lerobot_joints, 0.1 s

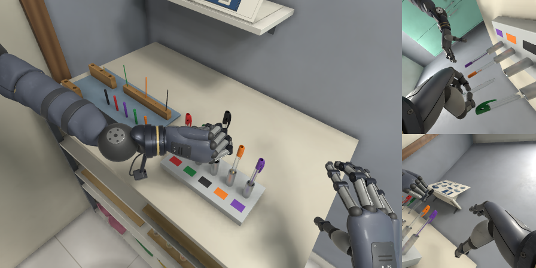R joints 11 61 -39 94 27 38 29, 541 -253 180, 67 60 -43, 32 29 90, 96, tips 15 -12 123, 21 106 124, 4 106 125, -13 107 122, -28 104 102. L joints 53 34 -94 107 -53 -37 25, 553 -23 177, 99 -11 -7, 11 99 -5, 0, tips 18 -35 106, 19 -53 108, 7 -44 64, -10 -42 57, -22 -42 52. Torso joints 815. Base. Camera 214 -182 553, 58 38 -72, 61 -79 8
{"right_j1.pos": 11.1, "right_j2.pos": 61.2, "right_j3.pos": -39.3, "right_j4.pos": 94.0, "right_j5.pos": 26.5, "right_j6.pos": 37.7, "right_j7.pos": 29.4, "right_grip.pos": 100, "right_thumb_x.pos": 15.0, "right_thumb_y.pos": -12.1, "right_thumb_z.pos": 123.1, "right_index_x.pos": 21.1, "right_index_y.pos": 105.7, "right_index_z.pos": 124.2, "right_middle_x.pos": 4.0, "right_middle_y.pos": 106.4, "right_middle_z.pos": 125.3, "right_ring_x.pos": -12.5, "right_ring_y.pos": 106.7, "right_ring_z.pos": 121.6, "right_little_x.pos": -28.2, "right_little_y.pos": 104.4, "right_little_z.pos": 102.2, "left_j1.pos": 52.9, "left_j2.pos": 33.9, "left_j3.pos": -93.8, "left_j4.pos": 106.9, "left_j5.pos": -52.8, "left_j6.pos": -36.8, "left_j7.pos": 24.9, "left_grip.pos": 0, "left_thumb_x.pos": 18.0, "left_thumb_y.pos": -35.3, "left_thumb_z.pos": 105.9, "left_index_x.pos": 19.0, "left_index_y.pos": -53.3, "left_index_z.pos": 108.2, "left_middle_x.pos": 6.7, "left_middle_y.pos": -44.3, "left_middle_z.pos": 64.4, "left_ring_x.pos": -10.3, "left_ring_y.pos": -42.3, "left_ring_z.pos": 57.4, "left_little_x.pos": -21.8, "left_little_y.pos": -41.6, "left_little_z.pos": 52.1, "t1.pos": 815.3, "forward.pos": 0.0, "left.pos": 0.0, "turn_left.pos": 0.0}

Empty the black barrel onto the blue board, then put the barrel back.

{"right_j1.pos": 11.1, "right_j2.pos": 61.1, "right_j3.pos": -39.4, "right_j4.pos": 93.8, "right_j5.pos": 26.5, "right_j6.pos": 37.9, "right_j7.pos": 29.4, "right_grip.pos": 100, "right_thumb_x.pos": 14.9, "right_thumb_y.pos": -12.0, "right_thumb_z.pos": 123.1, "right_index_x.pos": 21.1, "right_index_y.pos": 105.6, "right_index_z.pos": 124.3, "right_middle_x.pos": 3.9, "right_middle_y.pos": 106.3, "right_middle_z.pos": 125.3, "right_ring_x.pos": -12.6, "right_ring_y.pos": 106.7, "right_ring_z.pos": 121.6, "right_little_x.pos": -28.2, "right_little_y.pos": 104.3, "right_little_z.pos": 102.2, "left_j1.pos": 51.3, "left_j2.pos": 33.7, "left_j3.pos": -93.3, "left_j4.pos": 104.8, "left_j5.pos": -57.0, "left_j6.pos": -34.9, "left_j7.pos": 28.2, "left_grip.pos": 0, "left_thumb_x.pos": 18.4, "left_thumb_y.pos": -38.6, "left_thumb_z.pos": 104.3, "left_index_x.pos": 19.0, "left_index_y.pos": -49.4, "left_index_z.pos": 106.9, "left_middle_x.pos": 6.7, "left_middle_y.pos": -44.4, "left_middle_z.pos": 64.4, "left_ring_x.pos": -10.6, "left_ring_y.pos": -41.7, "left_ring_z.pos": 57.2, "left_little_x.pos": -21.4, "left_little_y.pos": -41.6, "left_little_z.pos": 52.0, "t1.pos": 816.6, "forward.pos": 0.1, "left.pos": 0.0, "turn_left.pos": 0.0}
